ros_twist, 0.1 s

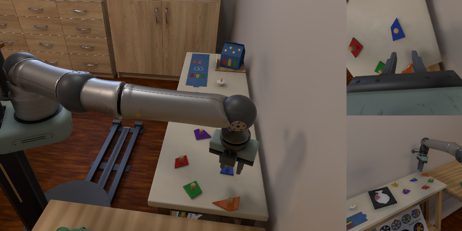R 552 -494 82, 17 17 -97, 69 -72 0, 34. Base. Camera 233 -899 621, 28 75 -60, 94 -34 0

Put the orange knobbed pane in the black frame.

twist: {linear: {x: -0.084, y: -0.173, z: -0.045}, angular: {x: 0.07, y: -0.07, z: -0.34}}
gripper: {position: 0.034}
cmd_vel: {linear: {x: 0.000, y: 0.000}, angular: {z: 0.00}}
